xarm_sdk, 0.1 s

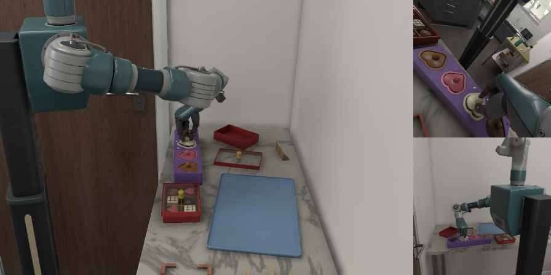R 419 156 69, -1 0 -100, -100 -5 1, 4, tips 15 33 125, 15 60 126, 7 45 65, -10 42 58, -22 41 53. Base. Camera 97 -1210 716, 25 87 -42, 96 -27 1
arm.set_servo_cartesian([419.0, 156.4, 69.2, 179.3, 0.0, -87.1])
arm.set_gripper_position(39)
arm.move_thumb(15.3, 33.0, 125.0)
arm.move_index(15.5, 60.0, 125.9)
arm.move_middle(6.6, 44.7, 65.4)
arm.move_ring(-10.2, 41.5, 58.1)
arm.move_little(-21.7, 40.9, 53.1)
base.move(0.0, 0.0, 0.0)

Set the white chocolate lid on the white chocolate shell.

arm.set_servo_cartesian([418.8, 156.7, 64.8, 179.3, 0.0, -87.1])
arm.set_gripper_position(0)
arm.move_thumb(15.7, 40.9, 122.9)
arm.move_index(16.9, 51.8, 123.9)
arm.move_middle(6.6, 44.6, 65.2)
arm.move_ring(-10.4, 41.7, 57.8)
arm.move_little(-21.3, 40.9, 53.1)
base.move(0.0, -0.1, 0.0)
